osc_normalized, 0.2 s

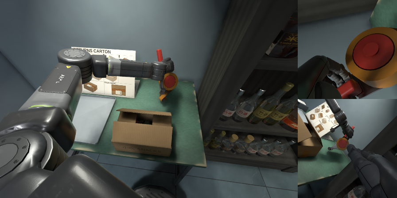R 350 -274 1063, 16 30 -94, 44 83 34, 28, tips 56 104 74, 26 141 101, 4 153 102, -18 144 97, -40 123 85. L 660 315 958, 51 68 -52, -79 61 2, 16, tips 15 -31 124, 24 -62 125, 5 -62 126, -13 -61 121, -27 -61 109. Base. Head 31 46. Camera 74 41 1402, 57 36 -74, 52 -86 -2

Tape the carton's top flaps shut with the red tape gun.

[0.000, 0.000, 0.000, 0.000, 0.000, 0.000, 0.41, 0.000, 0.000, 0.000, 0.000, 0.000, 0.000, 0.000, 0.000, 0.000, 0.000, 0.000, 0.000, 0.000, 0.000, 0.000, -0.023, -0.014, 0.225, 0.119, -0.117, -0.128, 0.99, 0.000, 0.000, 0.000, 0.000, 0.000, 0.000, 0.000, 0.000, 0.000, 0.000, 0.000, 0.000, 0.000, 0.000, 0.000, 0.000, 0.000, 0.000, 0.000, 0.000]
